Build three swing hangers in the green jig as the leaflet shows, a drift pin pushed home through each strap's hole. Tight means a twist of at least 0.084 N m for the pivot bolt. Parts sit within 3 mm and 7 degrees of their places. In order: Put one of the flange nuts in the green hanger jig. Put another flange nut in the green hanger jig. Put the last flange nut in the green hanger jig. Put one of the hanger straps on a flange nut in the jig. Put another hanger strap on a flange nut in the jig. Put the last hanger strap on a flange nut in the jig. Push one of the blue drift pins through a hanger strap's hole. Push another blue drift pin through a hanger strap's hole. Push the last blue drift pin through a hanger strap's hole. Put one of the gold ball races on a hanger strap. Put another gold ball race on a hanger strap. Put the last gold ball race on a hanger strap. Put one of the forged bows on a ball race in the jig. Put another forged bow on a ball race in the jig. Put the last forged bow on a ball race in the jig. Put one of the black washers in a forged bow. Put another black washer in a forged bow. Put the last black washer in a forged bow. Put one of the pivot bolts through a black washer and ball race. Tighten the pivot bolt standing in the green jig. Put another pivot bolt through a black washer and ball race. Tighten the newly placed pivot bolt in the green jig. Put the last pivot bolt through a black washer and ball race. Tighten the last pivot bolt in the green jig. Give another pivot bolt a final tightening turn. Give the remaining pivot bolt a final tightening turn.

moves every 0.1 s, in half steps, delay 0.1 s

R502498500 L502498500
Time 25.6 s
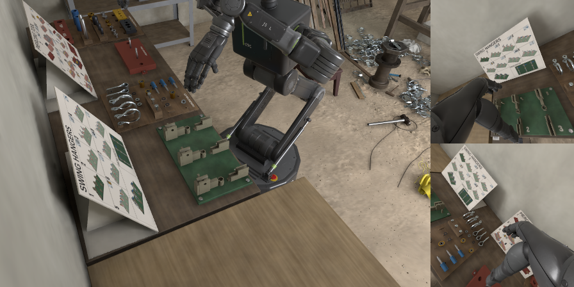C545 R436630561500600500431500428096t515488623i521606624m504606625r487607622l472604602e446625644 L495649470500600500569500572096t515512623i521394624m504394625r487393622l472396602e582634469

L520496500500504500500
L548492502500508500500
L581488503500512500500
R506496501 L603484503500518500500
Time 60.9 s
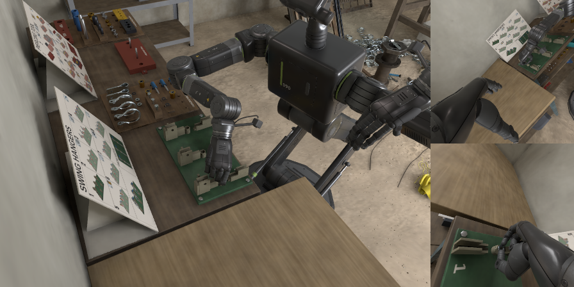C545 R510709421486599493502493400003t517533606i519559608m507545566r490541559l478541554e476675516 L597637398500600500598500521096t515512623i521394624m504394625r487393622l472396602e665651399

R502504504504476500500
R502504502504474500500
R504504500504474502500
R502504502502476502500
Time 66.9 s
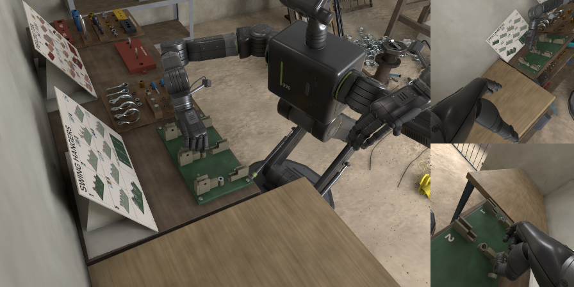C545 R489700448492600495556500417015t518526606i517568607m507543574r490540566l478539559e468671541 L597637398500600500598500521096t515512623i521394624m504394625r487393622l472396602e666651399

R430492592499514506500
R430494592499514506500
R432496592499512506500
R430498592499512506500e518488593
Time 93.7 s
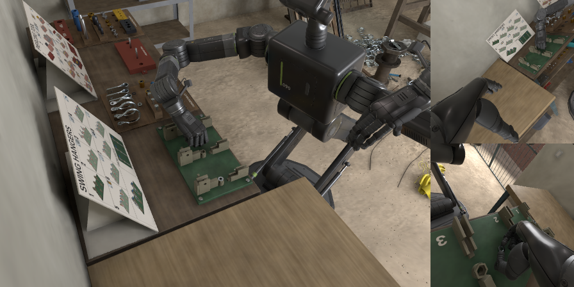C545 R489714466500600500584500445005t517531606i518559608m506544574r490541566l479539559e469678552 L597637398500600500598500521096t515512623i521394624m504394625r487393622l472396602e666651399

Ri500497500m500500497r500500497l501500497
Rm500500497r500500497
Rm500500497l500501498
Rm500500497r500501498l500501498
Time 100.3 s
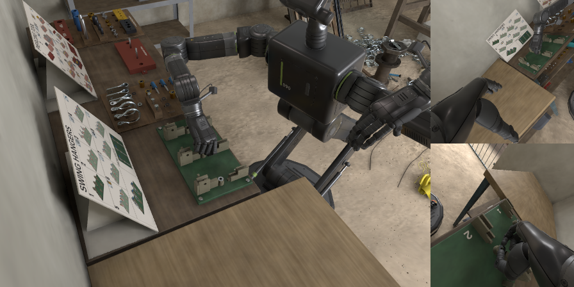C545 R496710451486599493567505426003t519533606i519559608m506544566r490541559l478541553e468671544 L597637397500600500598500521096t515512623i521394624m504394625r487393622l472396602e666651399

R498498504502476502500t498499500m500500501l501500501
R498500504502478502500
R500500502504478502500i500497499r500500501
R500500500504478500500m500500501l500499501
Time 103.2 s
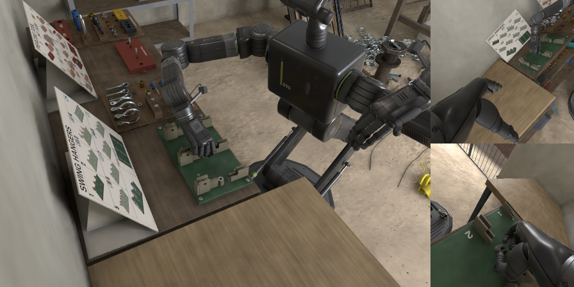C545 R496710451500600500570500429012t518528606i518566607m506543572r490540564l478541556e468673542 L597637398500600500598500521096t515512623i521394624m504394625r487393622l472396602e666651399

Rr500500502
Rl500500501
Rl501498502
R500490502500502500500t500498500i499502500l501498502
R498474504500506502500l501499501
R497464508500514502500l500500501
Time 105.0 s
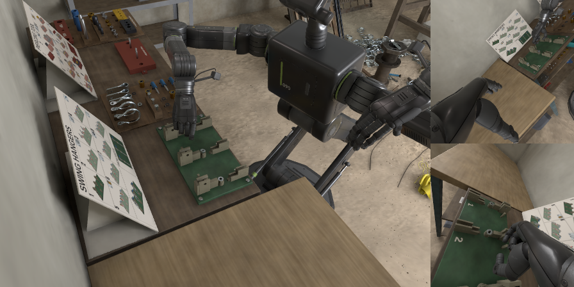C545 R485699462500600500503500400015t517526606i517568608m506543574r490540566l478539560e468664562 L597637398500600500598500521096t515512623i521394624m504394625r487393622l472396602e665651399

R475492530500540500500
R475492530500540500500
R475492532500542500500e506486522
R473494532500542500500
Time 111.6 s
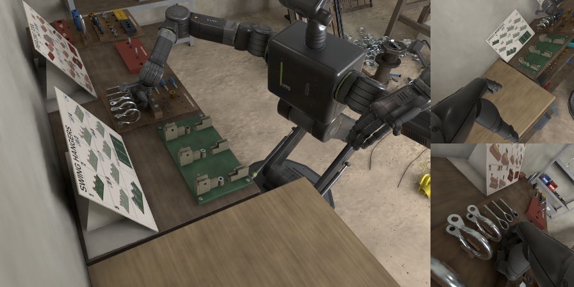C545 R434714517500600500440500580003t517532606i519558608m506543574r490540565l478539560e470655572 L597637398500600500598500521096t515512623i521394624m504394625r487393622l472396602e665652399

Rt500503500
Rt500503500i500500499
Rt500503500
Rt500503500
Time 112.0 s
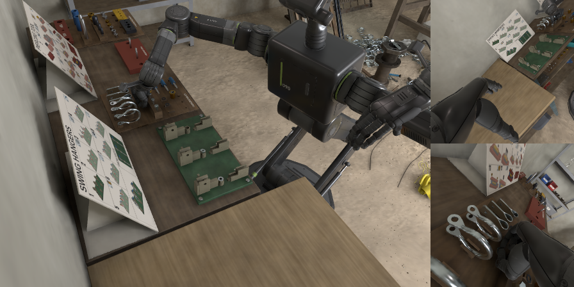C545 R434714517500600500440500580000t517536606i519554609m506543574r490540565l478539560e470655572 L597637398500600500598500521096t515512623i521394624m504394625r487393622l472396602e665652399

Rt500504500
Rt500504500
Rt500504500
Rt500501499i500498499r500499500l501500499
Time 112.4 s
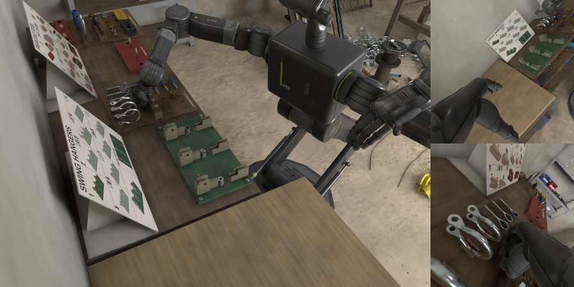C545 R434714517500600500440500580000t517541606i519555608m506543574r490540565l478539560e470655572 L597637398500600500598500521096t515512623i521394624m504394625r487393622l472396602e665652399

Rt501501498i501496498m500500497r500500498l501500497
Ri501496499r500500497
Rr500500498
Rt500498500i500502500
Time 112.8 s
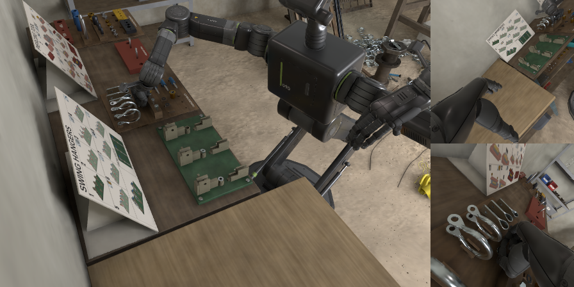C545 R434715517500600500440500580000t518541605i519553607m506544572r490541563l479539557e470655572 L597637398500600500598500521096t515512623i521394624m504394625r487393622l472396602e665652399

Rt499491502i498510501m500500502r500500502l500500502
Rt499486501i498515501
Rm500500502
Rt500488502i499507500m500500502r500500503l500500502
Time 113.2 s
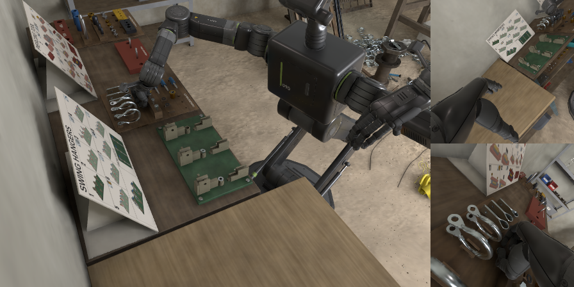C545 R434714517500600500440500580003t517535606i518561608m506543573r490540563l479540558e470655572 L597637398500600500598500521096t515512623i521394624m504394625r487393622l472396602e665652399

Rt500492501m500500501l500499502
Rt500493501r500500504
hold
Rt500498500
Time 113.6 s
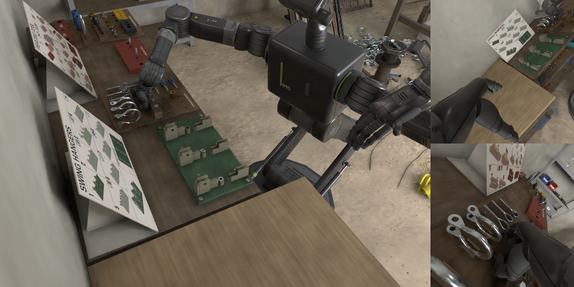C545 R434714517500600500440500580018t517523607i517568608m506543574r490540565l478539560e470655572 L597637398500600500598500521096t515512623i521394624m504394625r487393622l472396602e665652399

Rt500500499r499500503
Rt500502499l501500500
Rt500504500
hold
R500496502500498502500r500501503l501499500
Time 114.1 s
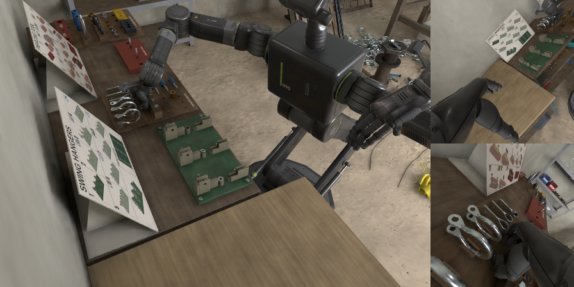C545 R434714517500600500440500580017t517524606i517568608m506543574r490540566l479539560e470655572 L597637398500600500598500521096t515512623i521394624m504394625r487393622l472396602e665652399

R500480502502494500500
R500466502502486500500t500501500
R500460500502474498500r500500499l500500499e508480517
R500464500502466498500r500500498
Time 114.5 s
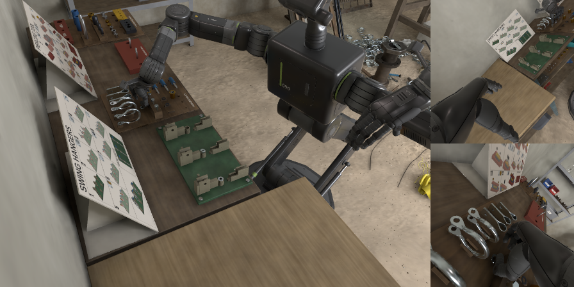C545 R434710517501600501435500576015t517526606i517568608m506543574r490540569l479538560e470654573 L597637398500600500598500521096t515512623i521394624m504394625r487393622l472396602e665652399

R502468502504462496500
R500474500506460495500
R498476500504460498500r500500499
R500480500504460498500
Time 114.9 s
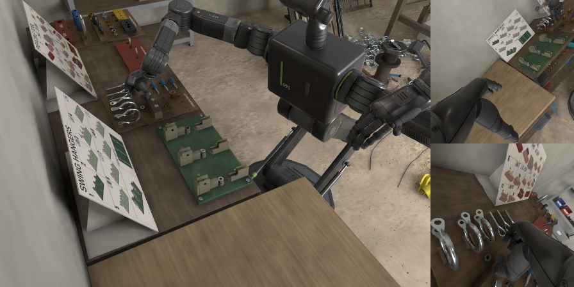C545 R434704517503600505417500555015t517526606i517568608m506543574r490540567l479539560e472651577 L597637398500600500598500521096t515512623i521394624m504394625r487393622l472396602e666651399

R500482500504460498500
R500482500504460498500
R500484500506460499500
R500486500506460499500
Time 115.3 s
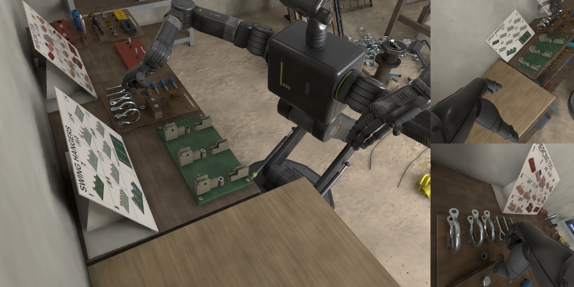C545 R434701517503600508405500530015t517526606i517568608m506543574r490540566l479539559e474651582 L597637398500600500598500521096t515512623i521394624m504394625r487393622l472396602e666651399

R500488498506460499500e510496523
R500488500504460500500
R502490500504462500500
R502490500504462500500
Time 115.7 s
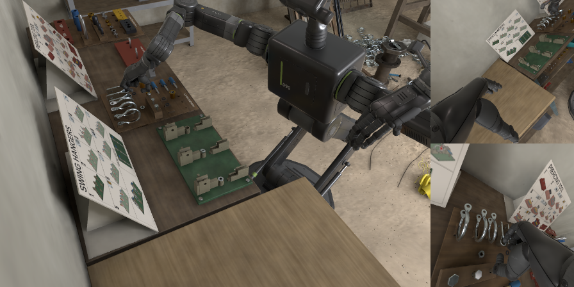C545 R433698517500599513400500501015t517526606i517568608m506543574r490540566l479539559e476651587 L597637398500600500598500521096t515512623i521394624m504394625r487393622l472396602e666651399

R500490498504460500500
R500492500506460501500
R500494500506460501500
R502494500504460502500
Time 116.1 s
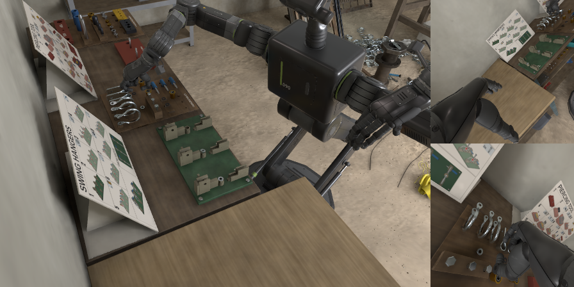C545 R433697517495599517403500474015t517526606i517568608m506543574r490540566l479539559e478653592 L597637398500600500598500521096t515512623i521394624m504394625r487393622l472396602e666651399

R502494500504460502500
R502496500504460502500
R500496500504460504500
R500496500504462504500
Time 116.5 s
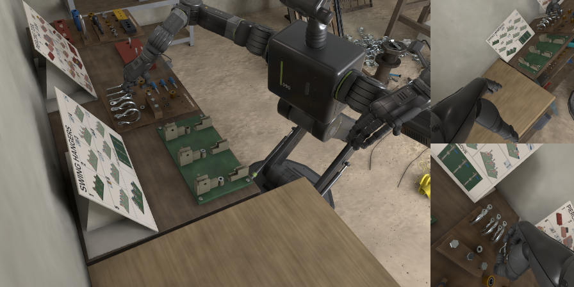C545 R433696516489598518415500447015t517526606i517568608m506543574r490540566l479539559e481655596 L597637398500600500598500521096t515512623i521394624m504394625r487393622l472396602e666651399

R500496500504460504500
R500498502502460504500
R500498502502460504500
R502500502502462504500
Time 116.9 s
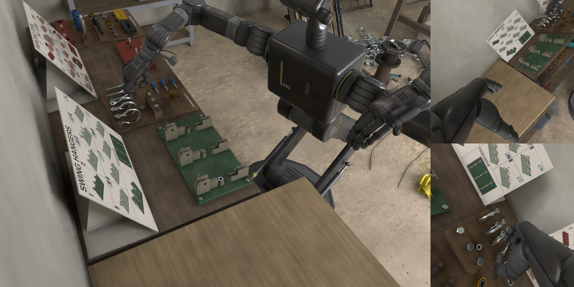C545 R433696516482597516433500426015t517526606i517568608m506543574r490540566l479539559e483656600 L597637398500600500598500521096t515512623i521394624m504394625r487393622l472396602e666651399

R502500500502460504500
R502500500502460504500
R500500500502460504500
R500502502502460504500
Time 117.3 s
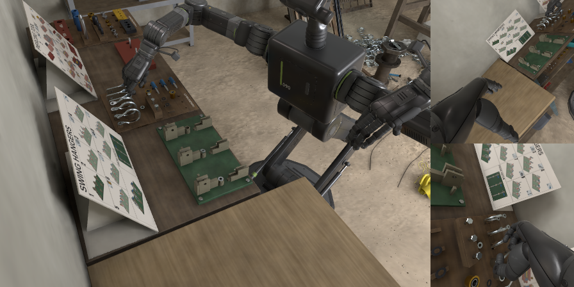C545 R433696516475596512457500410015t517526606i517568608m506543574r490540566l479539559e485658603 L597637398500600500598500521096t515512623i521394624m504394625r487393622l472396602e666651399

R500502502503460506500
R500502502501462506500
R500504502501460506500
R500506502500460504500
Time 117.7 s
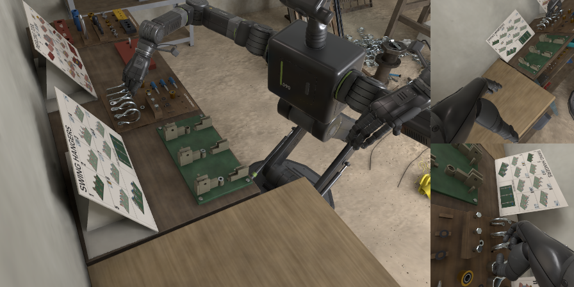C545 R432697516469595505483500401015t517526606i517568608m506543574r490540566l479539559e486659604 L597637398500600500598500521096t515512623i521394624m504394625r487393622l472396602e666651399

R500506502500460504500
R500506502501460506500
R500508502499460506500
R500510500499460506500
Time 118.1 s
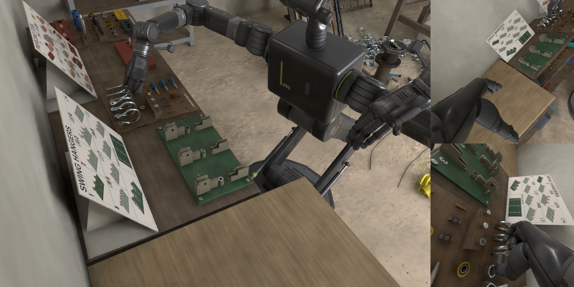C545 R432698516465594496512500401015t517526606i517568608m506543574r490540566l479539559e486659605 L597637398500600500598500521096t515512623i521394624m504394625r487393622l472396602e666651399

R498512502498460504500
R498512502498460504500e491494491
R500514502498462504500e489494489
R500512500499468506500e491496491
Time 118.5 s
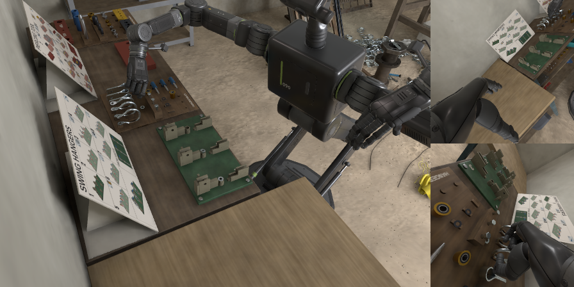C545 R432701516465592485539500408015t517526606i517568608m506543574r490540566l479539559e485659603 L597637398500600500598500521096t515512623i521394624m504394625r487393622l472396602e666651399

R500512502498476504500e493500493
R500506500498484502500e496496496
R500502500
hold
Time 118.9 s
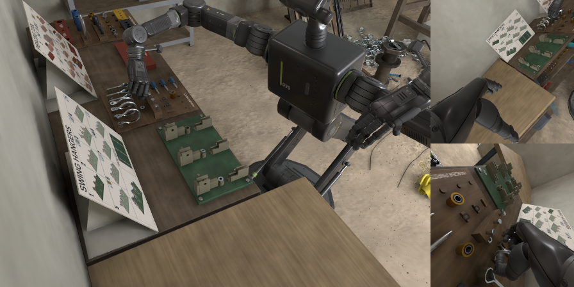C545 R432703515465591478552500415015t517526606i517568608m506543574r490540566l479539559e484659602 L597637398500600500598500521096t515512623i521394624m504394625r487393622l472396602e666651399

hold
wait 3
R511516491502500500500
R521534482
R520542480
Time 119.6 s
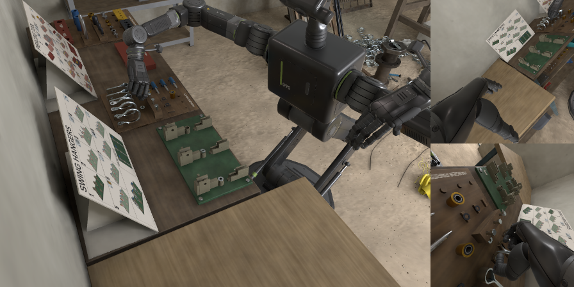C545 R432704515465591479552500415015t517526606i517568608m506543574r490540566l479539559e484658601 L597637398500600500598500521096t515512623i521394624m504394625r487393622l472396602e666651399

R515538487
R509532493
R506526499
R502514500
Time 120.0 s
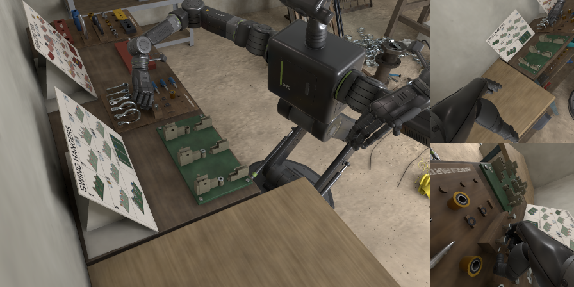C545 R435713512465591479552501415015t517526606i517568608m506543574r490540566l479539559e483660601 L597637398500600500598500521096t515512623i521394624m504394625r487393622l472396602e666651399

hold
hold
hold
hold
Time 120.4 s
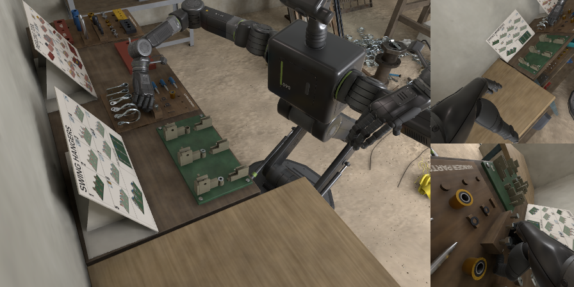C545 R436714512466592479552500415015t517526606i517568608m506543574r490540566l479539559e483660601 L597637398500600500598500521096t515512623i521394624m504394625r487393622l472396602e666651399

Rt500505500i500495500
hold
hold
Ri501495500
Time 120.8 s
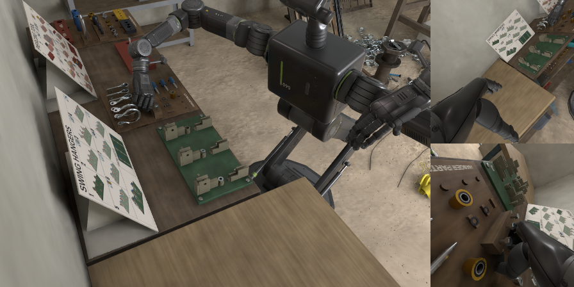C545 R436714511466592479552500415009t517530607i517565608m506543574r490540566l479539559e483660601 L597637398500600500598500521096t515512623i521394624m504394625r487393622l472396602e666651399

Ri500495500
Rt500501500i500495500
R500500504t501503500i501495500
Ri501495500
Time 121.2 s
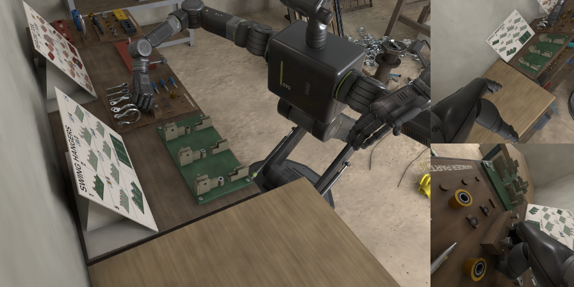C545 R436714511466592479552500415005t517531607i518560608m506543574r490540566l479539559e483660601 L597637398500600500598500521096t515512623i521394624m504394625r487393622l472396602e666651399

Rt500501500i500499500
Rt500501498i500498498m500500499r500500499l500501499
Rt500502498i501497498m500500497r500500497l501501498
Rt500503498i501496498l501500497
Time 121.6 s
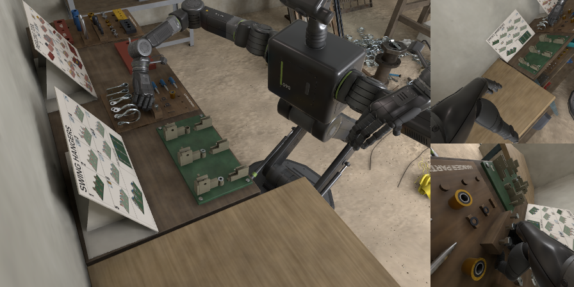C545 R436714511466592479552500415004t517532606i518559608m506543574r490540566l479539559e483660601 L597637398500600500598500521096t515512623i521394624m504394625r487393622l472396602e666651399

Rm500500497r500500497l501500497
Rm500500497r500500497
Rm500500497r500500497l500501498
Rm500500497
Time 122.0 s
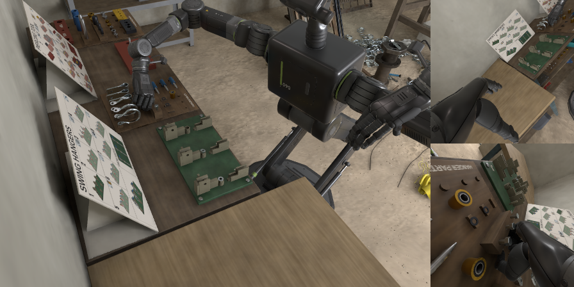C545 R436714511466592479552500415004t517533606i518559608m507544569r490540562l479540555e483660601 L597637398500600500598500521096t515512623i521394624m504394625r487393622l472396602e666651399

hold
R502498504m500501498r500501498l500501499
R502484502
R502466500500502500500
R510442495500506498500
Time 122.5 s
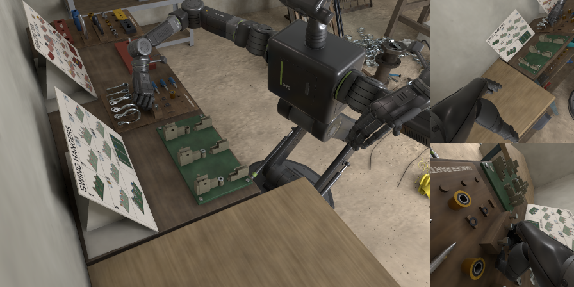C545 R436713512466592480552501415004t517533606i518559608m507544566r490541559l478541554e483660601 L597637398500600500598500521096t515512623i521394624m504394625r487393622l472396602e666651399

R521428486500512496500t500501499i500497499r500501500
R540420470501522492500m500499501
R556426455503528488500l501499501
R571440444503532484500r500500501
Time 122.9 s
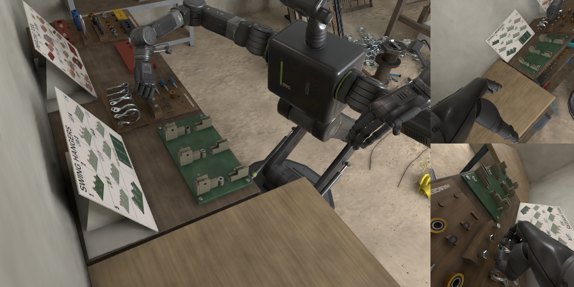C545 R441699508468593484542499409003t518533606i518559608m507544567r490541559l478541554e484658602 L597637398500600500598500521096t515512623i521394624m504394625r487393622l472396602e666651399

R579458439501534484500
R585476436499536484500e486478481
R589492436497536484500e482476473
R589510436497536484500e479478466
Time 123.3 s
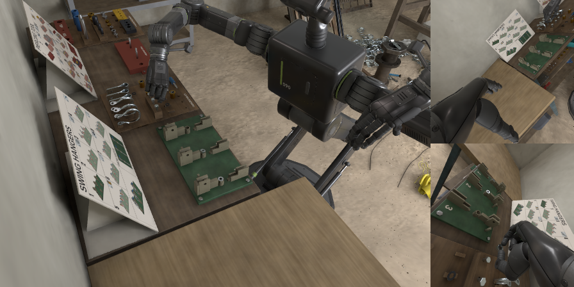C545 R458691495475596492519496402003t518533606i518559608m507544567r490541560l479540555e482655598 L597637398500600500598500521096t515512623i521394624m504394625r487393622l472396602e666651399

R587528438497534484500e476482456
R577540443495532484500i501496498e474486454
R566548450495528486500t500503499r500500499e478490452
R547546466495520490500l500501499e481496464
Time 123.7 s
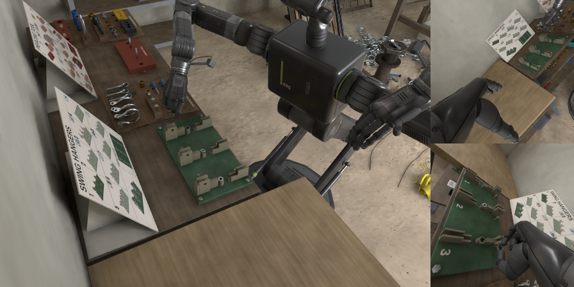C545 R475698483483598494495493400003t518533606i518559608m507544567r490541560l479540555e477651589 L597637398500600500598500521096t515512623i521394624m504394625r487393622l472396602e666651399

R530538479495512494500t500502499
R513522493
Rl500500501
Rr500500501
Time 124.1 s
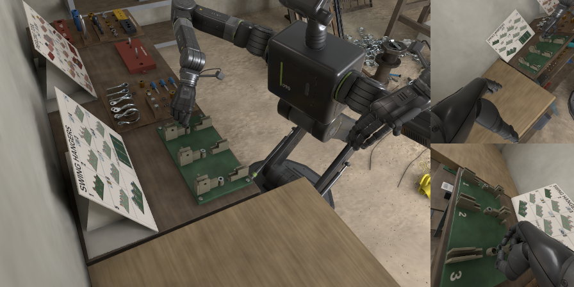C545 R480705479486599493488492401003t517533606i518559608m507544567r490541560l479541554e474651583 L597637398500600500598500521096t515512623i521394624m504394625r487393622l472396602e665652399

Rm500500501
R500498502
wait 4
R500484502
R500472500
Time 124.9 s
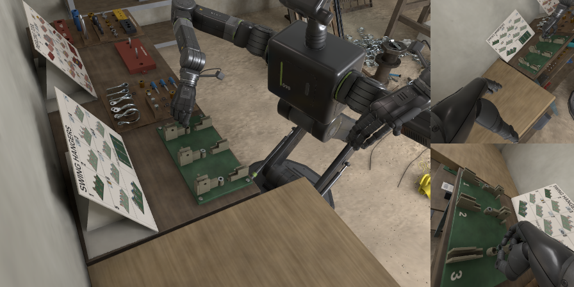C545 R480704479486599493488492401003t517533606i519559608m507543568r490541560l478541555e474651584 L597637398500600500598500521096t515512623i521394624m504394625r487393622l472396602e665652399

R504474496502492504500
R507484491505484506500
R513490485505476510500
R516494479503470512500
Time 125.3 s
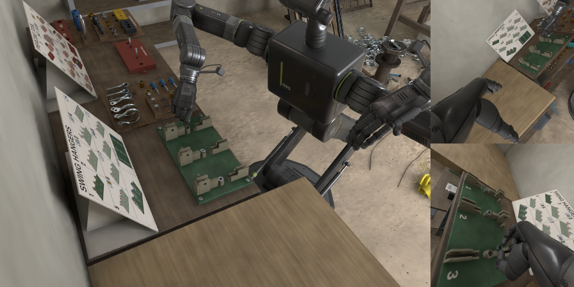C545 R481700478484598494495493400003t517533606i519559608m507543568r490541560l478541555e474649582 L597637398500600500598500521096t515512623i521394624m504394625r487393622l472396602e665652399

R520502474503466512500
R522508474503466512500
R522514472503466514500
R522520472501466514500
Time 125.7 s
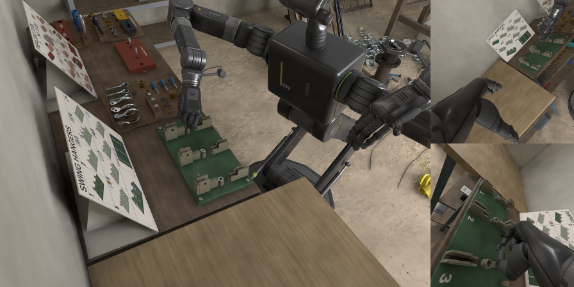C545 R485701472477597492519496402003t517533606i519559608m507543568r490541560l478541555e472647576 L597637398500600500598500521096t515512623i521394624m504394625r487393622l472396602e665652399

R522528474501468512500
R520536478501472510500e491504467
R515538483499478508500e494504472
R509534487499484506500
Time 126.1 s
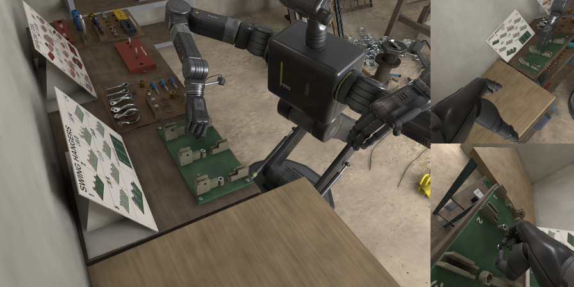C545 R489707467471595487540500408003t517533606i519559608m507543568r490541560l478541555e470648569 L597637398500600500598500521096t515512623i521394624m504394625r487393622l472396602e665652399

R506526495
R502518500
R500512502
R500510504
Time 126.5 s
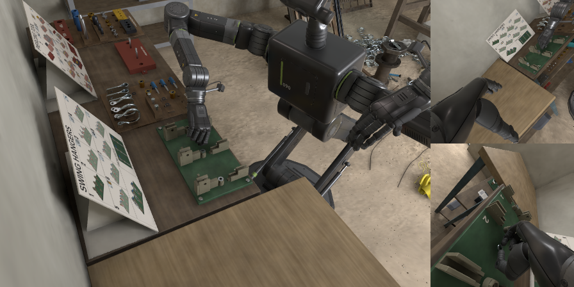C545 R490713465470594486544500410003t517533606i519559608m507543568r490541560l478541555e469649566 L597637398500600500598500521096t515512623i521394624m504394625r487393622l472396602e666651399

R500506504
hold
hold
Rt500501499i500498499
